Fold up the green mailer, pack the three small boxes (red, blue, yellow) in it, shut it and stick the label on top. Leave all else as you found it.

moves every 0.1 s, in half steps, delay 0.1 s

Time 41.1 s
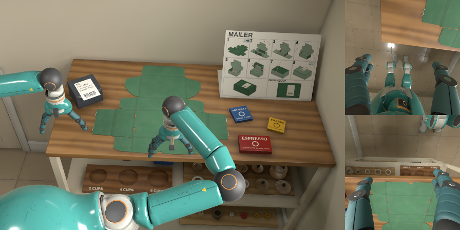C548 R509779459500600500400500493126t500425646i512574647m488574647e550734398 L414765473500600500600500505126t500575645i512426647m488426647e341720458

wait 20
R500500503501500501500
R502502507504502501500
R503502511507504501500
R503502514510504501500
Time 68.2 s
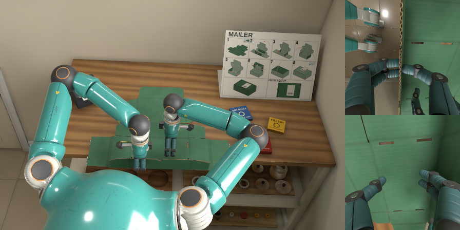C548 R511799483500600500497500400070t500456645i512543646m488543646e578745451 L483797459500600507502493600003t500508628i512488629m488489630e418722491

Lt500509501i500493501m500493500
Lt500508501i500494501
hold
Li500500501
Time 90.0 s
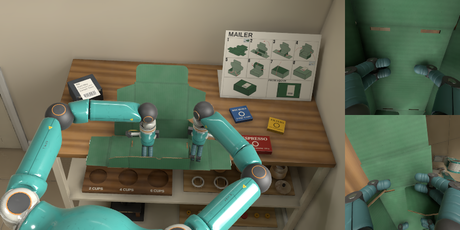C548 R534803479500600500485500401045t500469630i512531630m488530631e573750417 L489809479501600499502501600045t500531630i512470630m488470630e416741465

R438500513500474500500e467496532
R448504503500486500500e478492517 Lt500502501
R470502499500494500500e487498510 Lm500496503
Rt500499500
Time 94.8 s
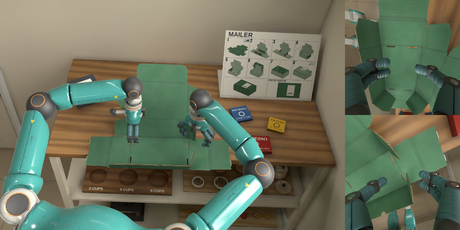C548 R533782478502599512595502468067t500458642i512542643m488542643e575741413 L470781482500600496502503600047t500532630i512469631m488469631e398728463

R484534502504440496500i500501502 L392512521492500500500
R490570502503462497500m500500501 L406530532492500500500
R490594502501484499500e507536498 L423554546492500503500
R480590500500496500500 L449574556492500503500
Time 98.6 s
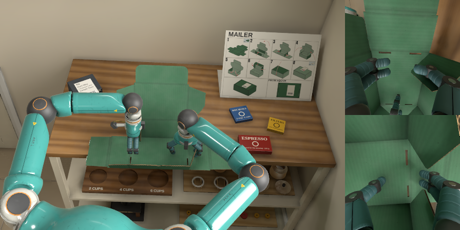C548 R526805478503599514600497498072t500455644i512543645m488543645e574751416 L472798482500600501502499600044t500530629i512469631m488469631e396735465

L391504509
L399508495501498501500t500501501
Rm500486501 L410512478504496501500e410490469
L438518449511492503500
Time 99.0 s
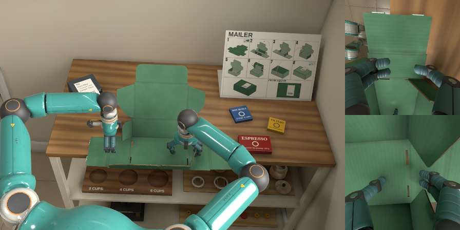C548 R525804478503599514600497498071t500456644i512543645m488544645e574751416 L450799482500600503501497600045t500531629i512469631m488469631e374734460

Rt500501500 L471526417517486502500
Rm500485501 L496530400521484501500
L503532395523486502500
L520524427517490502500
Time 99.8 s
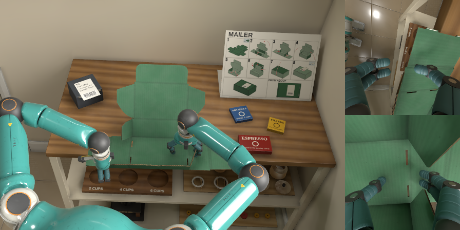C548 R525804478503599514600497498071t500455644i512543645m488544645e574751416 L453806459497598521488478597046t500532630i512469631m488469631e384733463

L519494535473496496500
Rt500502500 L501492542472490492500
L494490550479482493500
L503490558486480497500
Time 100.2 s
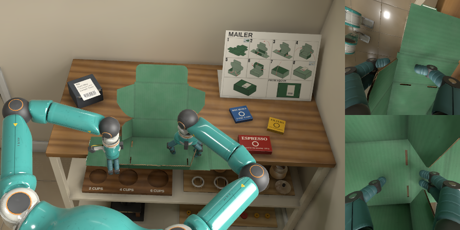C548 R525805478504599514600497498070t500456643i512543645m488544645e574751416 L456805466500600504482496598046t500532630i512469631m488468631e382736463

L517492566494486500500m500502499
L534494563500502500500
L548498551500520500500m500502499
Rt500502501m500486502 L556498537500530500500
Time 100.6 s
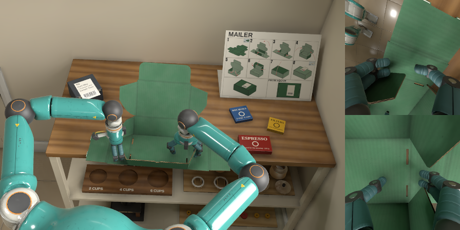C548 R525805478503599514600497498069t500457643i512543645m488542644e574751416 L461803479500600500478500598046t500532630i512469631m488469630e389737465

L561498526500534500500m500502500
L560500516501528501500m500501500
L555502506501516501500
Rt500501500m500486502 L538502501
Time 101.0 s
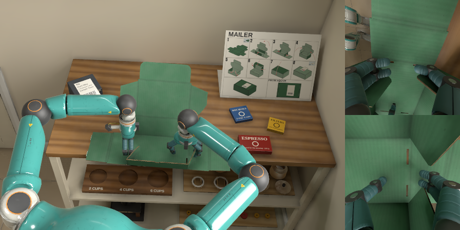C548 R525805478503599514600497498068t500457644i512543645m488542645e574751416 L474802483500600500500500600045t500532630i512469631m488471630e402739466

Rm500487502 L518502501500502500500
hold
L501502501m500499501
hold
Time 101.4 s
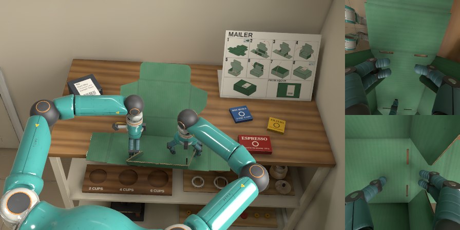C548 R525804478503599514600497498068t500457644i512543645m488542645e574751416 L477802483500600500502500600045t500532630i512469631m488471630e404739466

Lt500500499
Rm500488501
Lm500499500
Rt500501500
Rt500500499
Rt500500499m500489501
Rt500499500 Lm500498500
Rt500500501m500490502 L484502502500498500500t500503501i500499500m500496500
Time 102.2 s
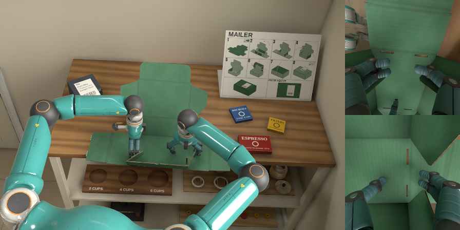C548 R525805478504599514600497498069t500457643i512543645m488542645e574751416 L477802482500600500502500600045t500531629i512469631m488470631e404739466

Rt500500501 L459502499500496500500e456490497
L442504494500494500500e439486494
Rm500490502 L439504486500490500500
Rm500490502 L440504481499486501500
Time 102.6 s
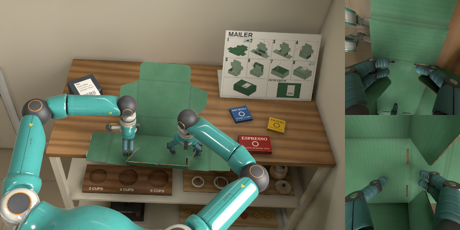C548 R525805478503599514600497498068t500457644i512543645m488542645e574751416 L468802481500600501498499600050t500534630i512468631m488467631e392737465

L440508479499484501500t500499500m500501500
Rt500499500m500491502 L456506485
L482504496499496501500
hold
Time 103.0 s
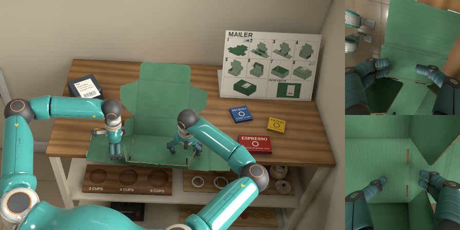C548 R525805478503599514600497498068t500458644i512543645m488542645e574751416 L457803477500600501489499599049t500533630i512468631m488467631e383736463

hold
L500500503
Rt500498500
R499520499m500492502 L501494501
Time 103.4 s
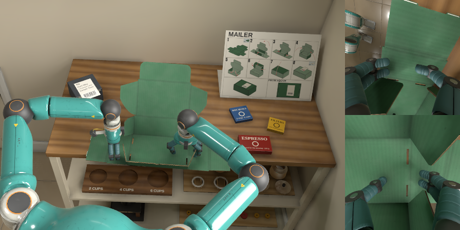C548 R525805478503599514600497498068t500457644i512543645m488542645e574751416 L457803477500600500489500599049t500533630i512468631m488467631e383736463

R499488499 L501468501
R499450499t500499500 L501438501
R500416500m500499500 L501424501
R501404499m500505499 L500422500
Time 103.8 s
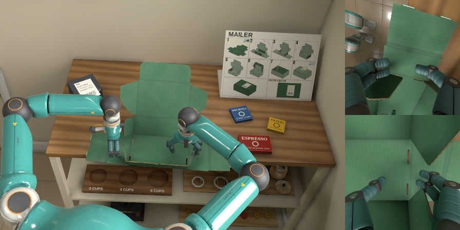C548 R525798478501599513600499498066t500456644i512543645m488535647e574747416 L457794478500600500489500599049t500533630i512468631m488467631e383732462

R500406500m500507498 L500426500
R500416500 L500434500
R499452499 L500460500
R500486500m500502500
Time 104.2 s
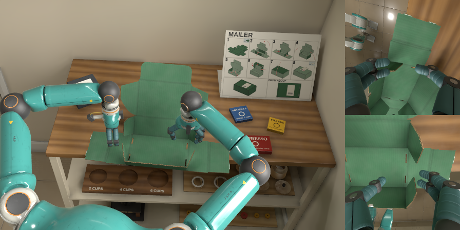C548 R525779478500599514600500498070t500456644i512543645m488541645e572740416 L457779478500600500489500599049t500533630i512468631m488467631e384726461

hold
hold
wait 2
R499500499 L499502499
L500502497
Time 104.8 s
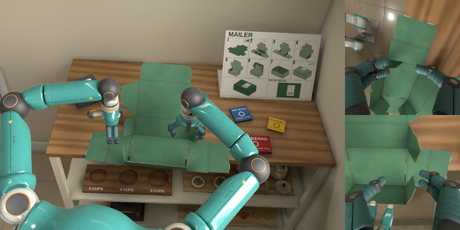C548 R525779478500599514600500498070t500456644i512543645m488543645e572740416 L457779478499600500489500599049t500533630i512468631m488467631e384726461

R499500499
hold
hold
B501501500
B502506499
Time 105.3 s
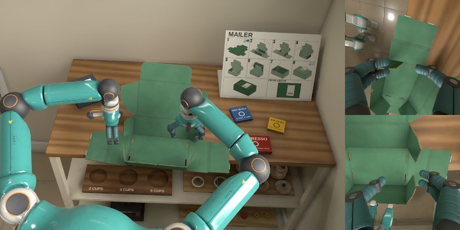C548 R525778478500599514600500498070t500456644i512543645m488543645e572740416 L457779477499600500489500599049t500533630i512468631m488467631e384726461

R500500500 B504514499
B505521498
B506523498
B505519498
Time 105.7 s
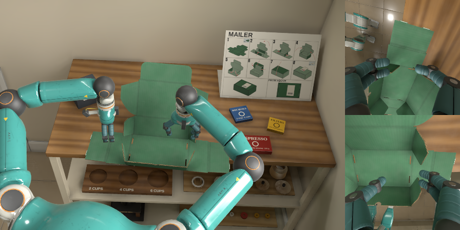C548 R518778481501599514600500498070t500456644i512543645m488543645e565740419 L450779481499600500489500599049t500533630i512468631m488467631e377726465

B503511499
hold
hold
hold
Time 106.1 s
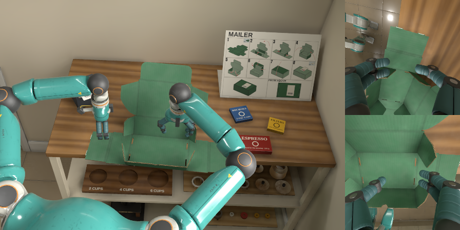C548 R516778482501599514600500497070t500456644i512543645m488543645e563740420 L448779483500600500490500599049t500533630i512468631m488467631e375726467

hold
hold
hold
hold
R538506489500504500500
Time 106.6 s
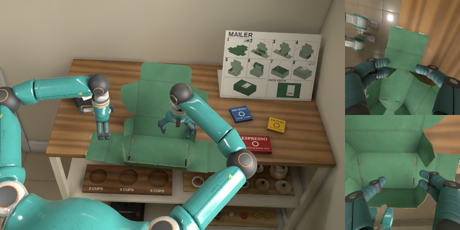C548 R516778482500599514600500497070t500456644i512543645m488543645e563740420 L448779482499600500490500599049t500533630i512468631m488467631e375726466

R573518479500506500500 L498504496503502500500t500500501m500501500
R574540477501506501500 L496526469520508500500t500499500
R552562483 L489550445537514502500
R527580492500502500500 L465572444545518502500t500498500i500502500m500502500
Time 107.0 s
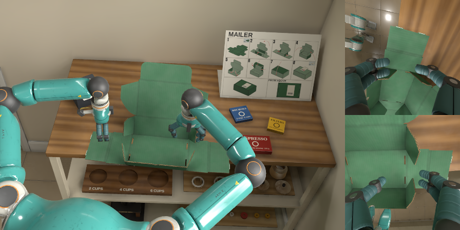C548 R529785478501599514600500494070t500456644i512543645m488543645e572744411 L448783479500599510494490599048t500533630i512468631m488468631e372726466

R504588498 L450580457544518500500t500499500i500501500m500501500
R482574502 L451582470534514499500t500498499i500502499m500502499
R468554502 L464580477525510499500t500500499i500500499m500501500e483534503
R475544501 L480574486514506500500i500500499m500500499e497536509
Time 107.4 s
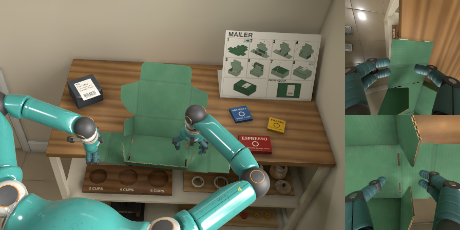C548 R528801478501599514600500493070t500456644i512543645m488543645e572750411 L438799471503592539504461592045t500531630i512470630m488469630e364732465

R486540500 L493564499t500501500i500499500m500499500e507534510
R494526500 L500540520
L504512537499502501500i500500501
L505492541499506504500
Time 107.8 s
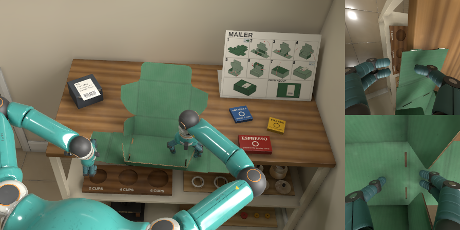C548 R525805478503599515600498493071t500456644i512543645m488545643e571752413 L437810473503590542506457590046t500532629i512469630m488469630e364737466

Rm500497502 L508478532500512506500
R501522499499500504500t500500501m500497503 L510464518502522510500
Rm500496503 L511454505500528514500m500501500
L514456503499532516500
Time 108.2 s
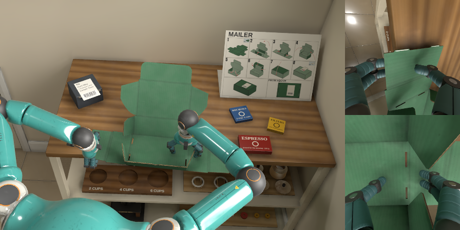C548 R525805478503599514600498493071t500456644i512543645m488545643e571752413 L438805478503591542520458589046t500532629i512469631m488468630e365733465

Rt500501500m500496503 L516464501499534516500m500501500e510472496
Rm500495503 L516470498497534514500e510474496
Rm500495504 L517472497496534516500m500501500
L518474498496534516500
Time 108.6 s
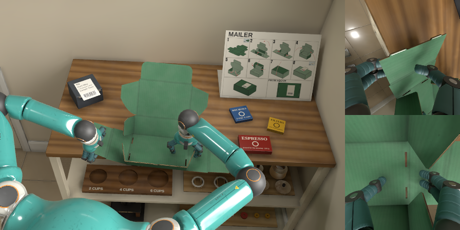C548 R525804478502599515600499493071t500456644i512543645m488545644e571752413 L441797477503591541546462581046t500532629i512469631m488469631e367728465

Rm500494503 L518478498495534514500m500502500
L518480498493534513500
R500526500 L518480498493534513500
Rm500494502 L518480498495534514500m500501499
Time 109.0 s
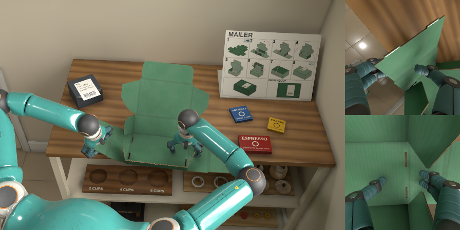C548 R525804478503599514600498493071t500456644i512543645m488544646e571751413 L445792476503593536569471567046t500532629i512469631m488469631e370726465

L521480498495534514500
L521482498493534513500e520484500
Rm500493501 L521482498492534511500
L523482500493534510500m500501499
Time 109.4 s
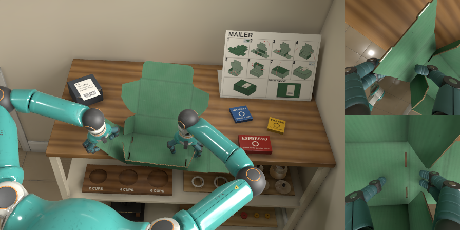C548 R525804478503599514600498493071t500456644i512543645m488544646e571751413 L449788475502595532586482548046t500532629i512469631m488469631e374723465

Rt500502500 L524482498493534510500
L525482499492534511500m500501498
Rm500492501 L528482499492534511500
L534480499493534510500
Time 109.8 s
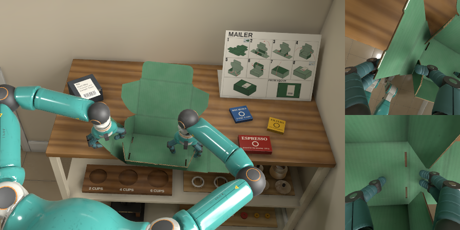C548 R525804478503599514600498493071t500456644i512543645m488544645e571751413 L454784474502597526597491525046t500532629i512469631m488469630e379722466

L540478502492534509500
L548476505490532507500m500501500
L557478507490528507500
Rm500491501 L564482511492520506500
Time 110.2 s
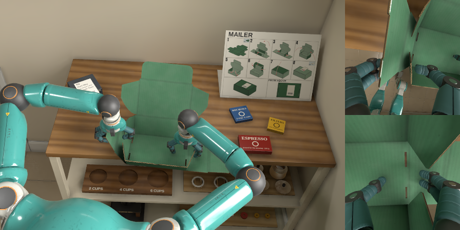C548 R525804478503599514600498493071t500456644i512543645m488544645e571751413 L463779473502598519600498500046t500532629i512469631m488469630e389722467

L571488513493510502500e571496498
L574498515494504500500e571498496
Rt500502501 L574508515
L567524517
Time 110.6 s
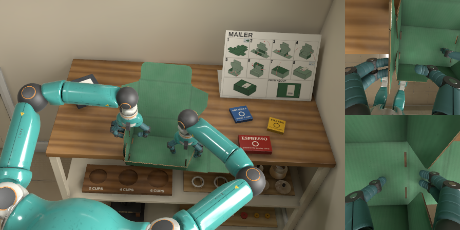C548 R526805478504599514600497493070t500456644i512543645m488543644e571751413 L478777475501599514600500493046t500532629i512469631m488469630e404722466

L558540514m500502500
Rm500491502 L544550512m500502501
L531550511
Rt500501500 L514534508
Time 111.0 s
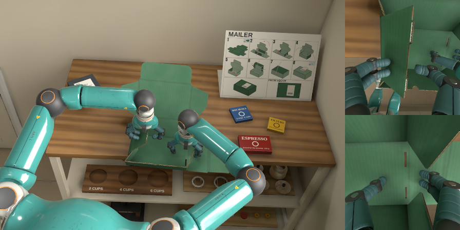C548 R526804478503599514600498493069t500457645i512543645m488543644e571751413 L489784477501599514600500493046t500532629i512469631m488469629e414727466

hold
Rt500501499 L502510504m500500502
L497506506
L480490506500500497500m500499502
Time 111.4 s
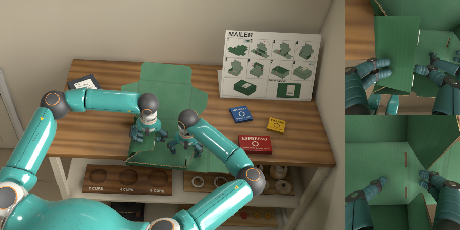C548 R526804478503599514600498493069t500457644i512543645m488543645e571751413 L490787478501599514600500493045t500532629i512469631m488471629e415728466

Rt500499500m500491502 L462472508500500492500m500498503
L451462508500500489500m500497502
L445456508498502490500m500497502
Rt500498500 L438450507498502490500
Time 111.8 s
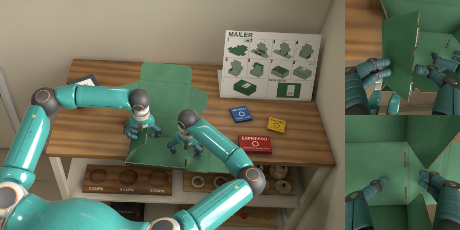C548 R526805478504599514600497493069t500457644i512543645m488543645e571751413 L482780479507599514600494493046t500532629i512469631m488469632e401725467

L429444507498500490500m500499500
L418454507500500492500
L408466506498502493500m500501498
L403482506498502493500e392500480
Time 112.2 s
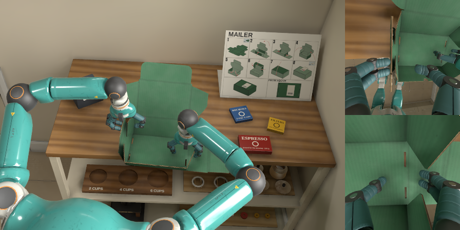C548 R526805478504599514600497493070t500456644i512543645m488543645e571751413 L466769480514598514599487492047t500532629i512469631m488468632e381722466

L408494506498502493500e399504475
L442500505498500496500
Rm500492502 L480502503
hold
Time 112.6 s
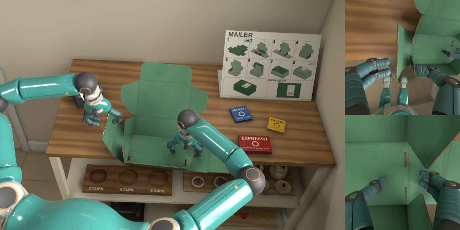C548 R526805478504599514600497493070t500456644i512543645m488543645e571752413 L450767481519597513598482491046t500532629i512469631m488469630e366723463

hold
Rm500492503
hold
hold
L503500506
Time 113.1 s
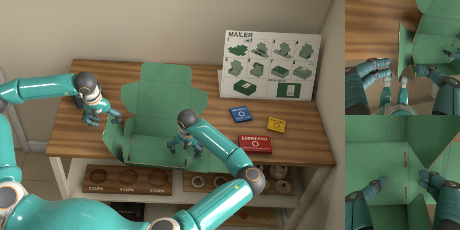C548 R526804478504599514600497493070t500456644i512543645m488543645e571751413 L451767481518598513598483491046t500532629i512469631m488469630e367723463

hold
Rm500492502 L503502503
hold
hold
R501494496506504508500t500503500i500498500m500496501
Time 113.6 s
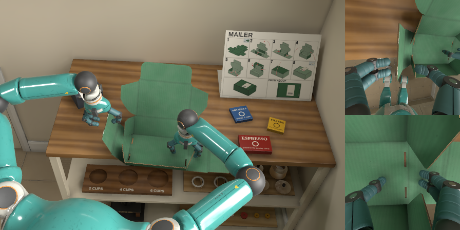C548 R526804478504599514600497493070t500456644i512543645m488543645e570751413 L451767482518598513598483491046t500532629i512469631m488469630e367723463

R505468491514508508500t500508500i500494500m500494500
R514462488526512508500t500516498i500488499m500490498
R517472483531514505500t500518497i500486498m500489498
R518480481530516504500t500496497i500501495m500503495e534478438
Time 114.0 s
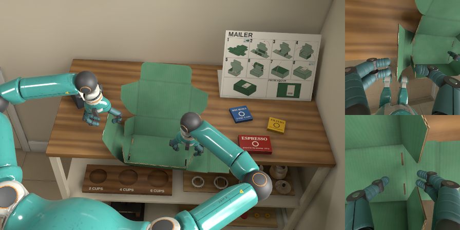C548 R528798476503595530599502485047t500469642i512533644m488533645e576749404 L451767482518598513598483491046t500532629i512469631m488469630e367723463

R518484484530516504500t500493493i500504493m500505493e528482444
R517484485531518502500t500491494i500505493e524488446
R515486484531516502500t500500492i500500493m500501493
R515484484528516502500t500501496i500497493m500497493
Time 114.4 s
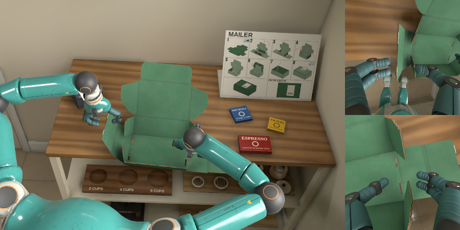C548 R531795473506586550596508474056t500463636i512535636m488537638e581745392 L451768482518598513598483491046t500532629i512469631m488469630e367723463

R514488483526514502500t500503496i500496495m500496494
R508496483521512501500t500506496i500495497m500495495
R502502483514508500500t500507496i500495498m500495497
R497506483507504501500t500507498i500496499
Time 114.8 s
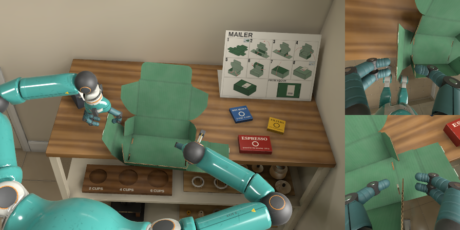C548 R533793469511577563594513467044t500469630i512530631m488531631e584744385 L451767482518598513598483491046t500532629i512469631m488469630e367723463

R493508482t500506500i500494500m500495500
R490510482t500505500i500495500m500495500
R491510483i500495500m500495500
R494508489t500501499i500499499m500499499
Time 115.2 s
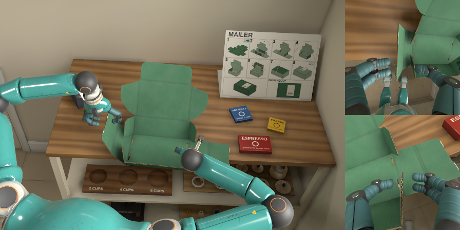C548 R531795466511576564593514467033t500475629i512525631m488526631e584744383 L451767482518598513598483491046t500532629i512469631m488469630e367723463

Rt500505498i500496498m500496498
Rt500498500i500499500m500499500
Rt500502499i500495499m500495499
R500500500501500499500t500500501i500498501m500498501
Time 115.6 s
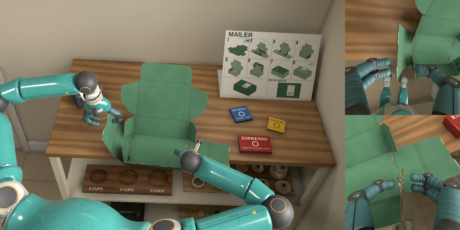C548 R531795465511577563593514467029t500476629i512522630m488523630e584744383 L451767482518598513598483491046t500532629i512469631m488469630e367723463

Rt500503501i500496501m500496501
R500502500500500500500t500503501i500496501m500496501
Rt500504501i500495501m500496501
Ri500495500m500495500
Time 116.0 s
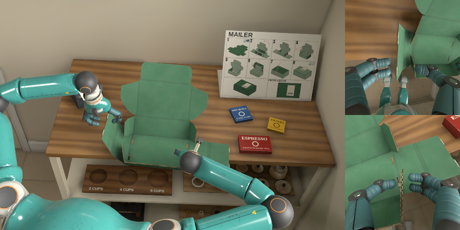C548 R531795465511576564593514467022t500480629i512518631m488519631e584745383 L451768482518598513598483491046t500532629i512469631m488469630e367723463

Rt500503500i500495500m500495500
Rt500503500i500495500m500495500
Rt500504500i500495500m500495500
Rt500504500i500495500m500495500
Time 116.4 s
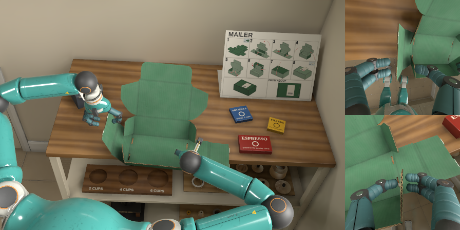C548 R531795465511576564593514467012t500483630i512512631m488513631e584745383 L451768482518598513598483491046t500532629i512469631m488469630e367723463

Rt500504500i500495500m500495500
Rt500504500i500495500m500495500
Rt500504500i500495500m500495500
Rt500505500m500495500
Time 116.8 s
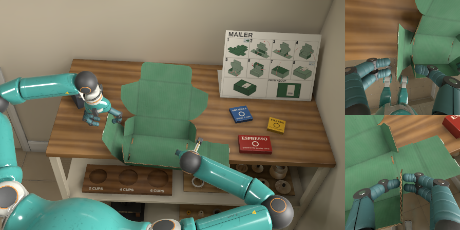C548 R531795465511576564593514467003t500488630i512507631m488508631e584745383 L451768482518598513598483491046t500532629i512469631m488469630e367723463

R501500501497500500500t500502500i500499500
R502504507486500500500t500506495i500495496m500496497
R500510514473500502500t500511491i500490493m500492494
R500514517466500504500t500515487i500486490m500488491
